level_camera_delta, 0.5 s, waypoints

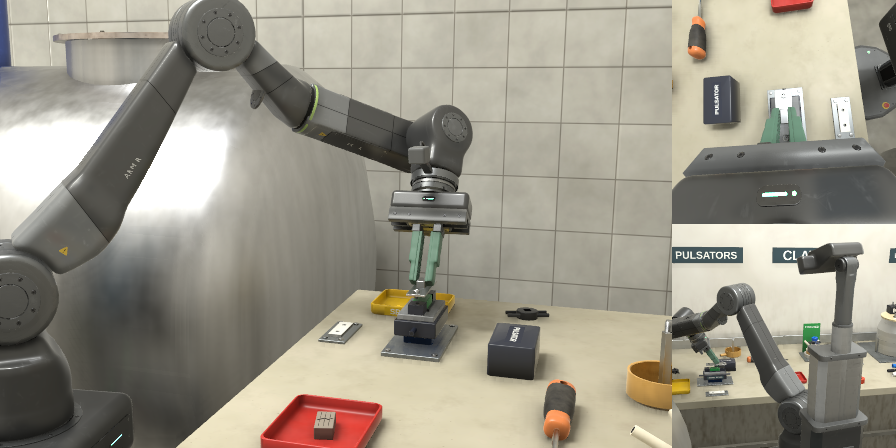R 120 268 1072, -16 83 -53, -95 1 31, 11. Camera 367, 0 18 98, 100 0 0

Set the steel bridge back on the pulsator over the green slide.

R501501508500500502489
